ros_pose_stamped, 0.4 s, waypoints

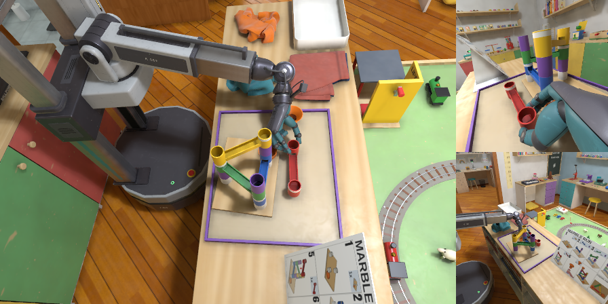R 681 -348 817, 47 -56 -68, -77 -64 0, 34, tips 15 20 123, 24 69 124, 6 69 124, -8 31 78, -18 32 70. Base. Camera 607 -832 1662, -13 48 -87, 99 3 -14
pose: {position: {x: 0.6814, y: -0.3480, z: 0.8173}, orientation: {x: 0.830, y: -0.389, z: 0.362, w: 0.169}}
gripper: {position: 0.0342}
thumb: {thumb_x: 0.0152, thumb_y: 0.0199, thumb_z: 0.1226}
index: {index_x: 0.0242, index_y: 0.0692, index_z: 0.1237}
middle: {middle_x: 0.0065, middle_y: 0.0689, middle_z: 0.1236}
ring: {ring_x: -0.0084, ring_y: 0.0314, ring_z: 0.0781}
little: {little_x: -0.0182, little_y: 0.0321, little_z: 0.0703}
base: {forward: 0.0000, left: 0.0000, turn_left: 0.000}

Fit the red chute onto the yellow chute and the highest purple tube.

pose: {position: {x: 0.6817, y: -0.3484, z: 0.8168}, orientation: {x: 0.832, y: -0.385, z: 0.362, w: 0.168}}
gripper: {position: 0.0163}
thumb: {thumb_x: 0.0173, thumb_y: 0.0425, thumb_z: 0.1161}
index: {index_x: 0.0228, index_y: 0.0577, index_z: 0.1213}
middle: {middle_x: 0.0055, middle_y: 0.0578, middle_z: 0.1190}
ring: {ring_x: -0.0082, ring_y: 0.0295, ring_z: 0.0708}
little: {little_x: -0.0160, little_y: 0.0301, little_z: 0.0623}
base: {forward: 0.0001, left: 0.0006, turn_left: 0.000}
